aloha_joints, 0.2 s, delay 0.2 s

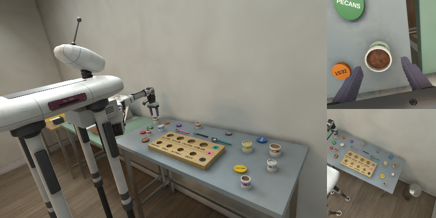R joints -56 95 92 56 -96 -91 0, 829 312 82, 0 -2 -100, 0 100 -2, 68. Torso joints 669. Base. Camera -244 -923 649, 66 68 -31, 67 -72 -16
[-0.982, 1.655, 1.612, 0.979, -1.679, -1.580, 0.002, 0.62, 0.669, 0.000, 0.000, 0.000]

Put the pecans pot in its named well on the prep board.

[-1.002, 1.621, 1.620, 1.031, -1.654, -1.550, -0.029, 0.62, 0.669, 0.000, 0.000, 0.000]
